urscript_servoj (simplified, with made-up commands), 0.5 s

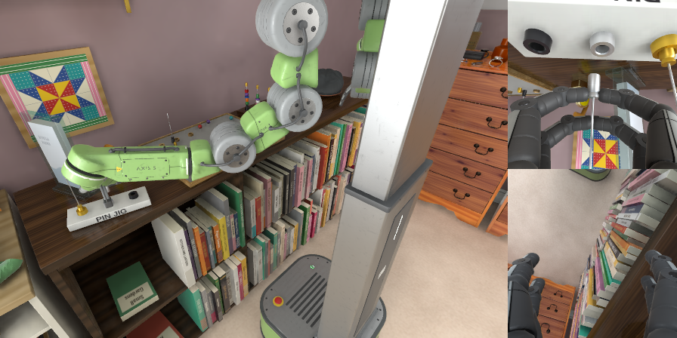R joints 62 -29 79 61 124 143 37, 252 -524 86, 0 -1 -100, 91 41 0, 126, tips 18 -74 147, 18 74 147, -18 74 147, -18 -74 147. L joints 61 -6 54 50 81 -102 -133, 482 534 90, 76 -20 -62, 25 97 0, 7, tips 18 12 130, 18 -11 131, -18 -6 129, -18 6 129. Torso joints 778. Base. Camera -303 665 549, 61 -57 -55, -69 -72 -3
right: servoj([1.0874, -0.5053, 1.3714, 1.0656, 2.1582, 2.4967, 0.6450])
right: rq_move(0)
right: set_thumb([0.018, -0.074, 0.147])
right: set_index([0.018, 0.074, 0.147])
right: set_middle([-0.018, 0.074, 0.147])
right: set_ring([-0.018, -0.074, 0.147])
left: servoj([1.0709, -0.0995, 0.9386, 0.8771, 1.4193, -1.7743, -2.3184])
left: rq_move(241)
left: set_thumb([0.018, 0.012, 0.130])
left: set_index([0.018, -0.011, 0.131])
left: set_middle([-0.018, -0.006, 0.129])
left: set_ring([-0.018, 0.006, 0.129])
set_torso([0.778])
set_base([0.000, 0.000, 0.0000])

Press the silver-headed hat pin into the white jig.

right: servoj([1.0868, -0.5062, 1.3712, 1.0671, 2.1578, 2.4959, 0.6460])
left: servoj([1.1030, -0.0569, 0.9014, 0.8403, 1.4225, -1.7862, -2.3598])
left: rq_move(255)
left: set_thumb([0.018, 0.006, 0.127])
left: set_index([0.018, 0.001, 0.124])
left: set_middle([-0.018, 0.002, 0.124])
left: set_ring([-0.018, -0.002, 0.124])
